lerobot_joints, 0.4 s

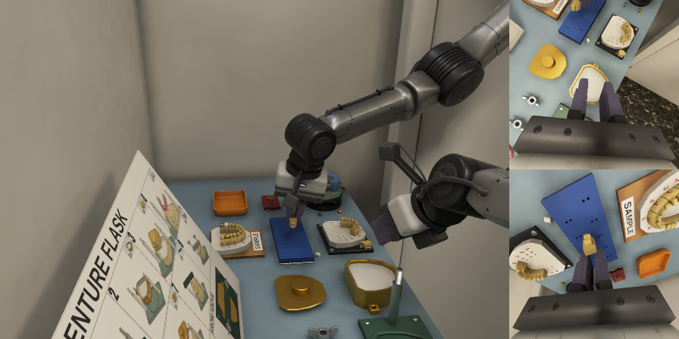R joints 39 -3 -52 49 17 -76 -55, 575 -28 71, 17 -12 -98, 98 13 15, 7. L joints 26 45 -73 111 19 -37 25, 402 114 135, 46 -51 -73, -78 -63 -5, 21. Torso joints 498. Base. Camera 474 751 501, 21 -90 -39, -97 -22 -1
{"right_j1.pos": 39.4, "right_j2.pos": -2.5, "right_j3.pos": -51.6, "right_j4.pos": 48.7, "right_j5.pos": 17.1, "right_j6.pos": -76.1, "right_j7.pos": -55.3, "right_grip.pos": 8, "left_j1.pos": 26.2, "left_j2.pos": 45.0, "left_j3.pos": -73.1, "left_j4.pos": 111.5, "left_j5.pos": 19.0, "left_j6.pos": -37.4, "left_j7.pos": 24.6, "left_grip.pos": 22, "t1.pos": 497.8, "forward.pos": 0.0, "left.pos": 0.0, "turn_left.pos": 0.0}

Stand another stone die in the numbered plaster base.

{"right_j1.pos": 26.6, "right_j2.pos": 1.6, "right_j3.pos": -45.3, "right_j4.pos": 68.7, "right_j5.pos": 5.9, "right_j6.pos": -65.7, "right_j7.pos": -26.2, "right_grip.pos": 0, "left_j1.pos": 26.2, "left_j2.pos": 45.0, "left_j3.pos": -73.0, "left_j4.pos": 111.5, "left_j5.pos": 18.9, "left_j6.pos": -37.4, "left_j7.pos": 24.6, "left_grip.pos": 22, "t1.pos": 497.8, "forward.pos": 0.0, "left.pos": 0.0, "turn_left.pos": 0.0}
